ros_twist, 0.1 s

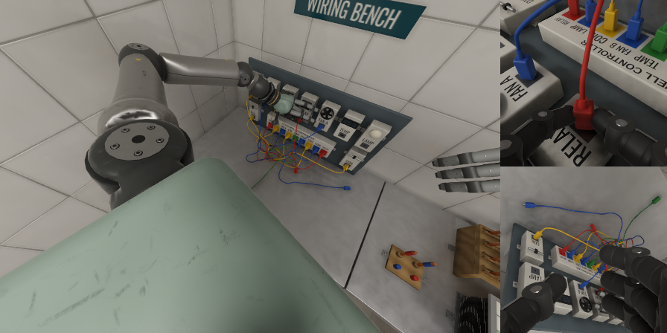R 503 -72 1298, 5 44 -89, -87 46 18, 27, tips 0 -23 145, 23 21 146, 0 21 146, -23 21 146. L 628 356 1078, 60 -51 -62, -3 76 -65, 9, tips 0 14 143, 23 -78 145, 0 -13 146, -23 -77 145. Base. Camera 99 55 1574, 35 41 -84, 77 -64 0

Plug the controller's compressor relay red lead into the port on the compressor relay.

right_twist: {linear: {x: 0.000, y: 0.000, z: 0.000}, angular: {x: 0.00, y: 0.00, z: 0.00}}
right_gripper: {position: 0.027}
right_thumb: {thumb_x: 0.000, thumb_y: 0.000, thumb_z: 0.000}
right_index: {index_x: 0.000, index_y: 0.000, index_z: 0.000}
right_middle: {middle_x: 0.000, middle_y: 0.000, middle_z: 0.000}
right_ring: {ring_x: 0.000, ring_y: 0.000, ring_z: 0.000}
left_twist: {linear: {x: -0.007, y: 0.001, z: 0.006}, angular: {x: 0.00, y: 0.00, z: 0.00}}
left_gripper: {position: 0.010}
left_thumb: {thumb_x: 0.000, thumb_y: 0.000, thumb_z: 0.000}
left_index: {index_x: 0.000, index_y: 0.000, index_z: 0.000}
left_middle: {middle_x: 0.000, middle_y: -0.011, middle_z: -0.002}
left_ring: {ring_x: 0.000, ring_y: 0.000, ring_z: 0.000}
cmd_vel: {linear: {x: 0.000, y: 0.000}, angular: {z: 0.00}}
